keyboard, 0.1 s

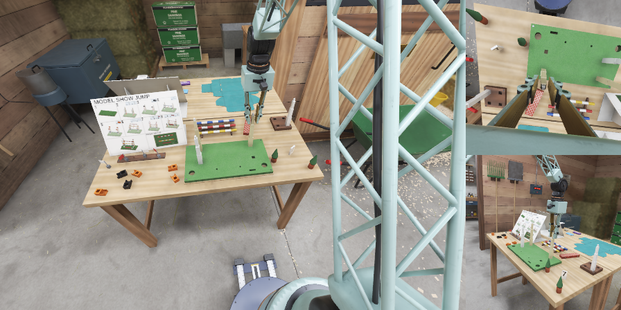R 98 543 726, 0 100 0, -99 0 -14, 29. Base. Camera 754, 0 75 66, 100 0 0

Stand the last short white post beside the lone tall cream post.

> r6
